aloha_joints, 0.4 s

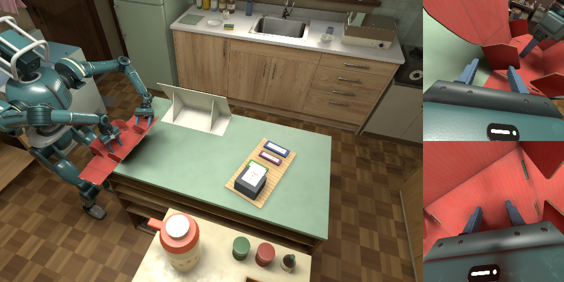R joints 114 0 -131 102 -78 49 -74, 406 10 876, 13 -1 -99, -26 -96 -2, 52. L joints 56 66 -82 97 -20 36 -100, 475 185 904, 31 -90 -32, -95 -32 0, 63. Torso joints 387. Base. Camera 1269 -648 1945, -25 62 -74, 93 37 -1
[0.973, 1.160, -1.428, 1.693, -0.353, 0.629, -1.749, 0.58, 1.988, -0.001, -2.281, 1.773, -1.365, 0.850, -1.288, 0.47, 0.387, 0.000, 0.000, 0.000]

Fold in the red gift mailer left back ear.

[1.008, 1.359, -1.436, 1.956, -0.391, 0.487, -1.629, 0.53, 1.976, 0.000, -2.296, 1.775, -1.390, 0.822, -1.274, 0.47, 0.387, 0.000, 0.000, 0.000]
